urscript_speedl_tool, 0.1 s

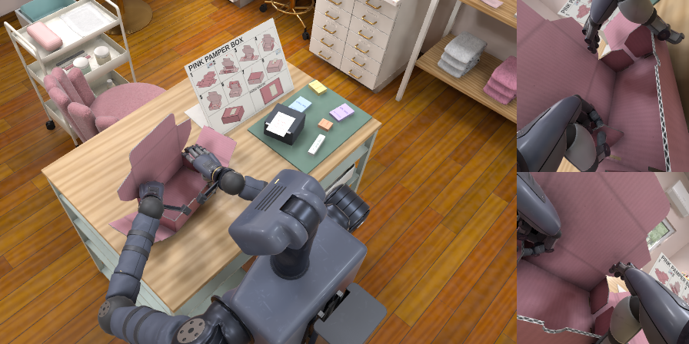R -162 1320 950, -24 90 36, -62 -43 66, 96, tips 15 -34 109, 21 126 110, 4 127 111, -13 128 108, -29 121 89. L -298 1352 851, -22 96 16, 1 17 -99, 0, tips 16 -38 105, 19 -52 109, 6 -45 62, -10 -43 56, -22 -42 51. Base. Camera 2233, 2 81 59, 100 -3 0

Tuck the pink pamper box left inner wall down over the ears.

speedl(in_tool([-0.002, -0.031, 0.038, 0.09, 0.02, -0.03]), a=5) # right
rq_move(0) # right
set_thumb([0.000, 0.000, 0.000]) # right
set_index([0.000, 0.000, 0.000]) # right
set_middle([0.000, 0.000, 0.000]) # right
set_ring([0.000, 0.000, 0.000]) # right
set_little([0.000, 0.000, 0.000]) # right
speedl(in_tool([0.000, 0.000, 0.000, 0.00, 0.00, 0.00]), a=5) # left
rq_move(255) # left
set_thumb([0.000, 0.000, 0.000]) # left
set_index([0.000, 0.000, 0.000]) # left
set_middle([0.000, 0.000, 0.000]) # left
set_ring([0.000, 0.000, 0.000]) # left
set_little([0.000, 0.000, 0.000]) # left
set_base([0.000, 0.000, 0.00])
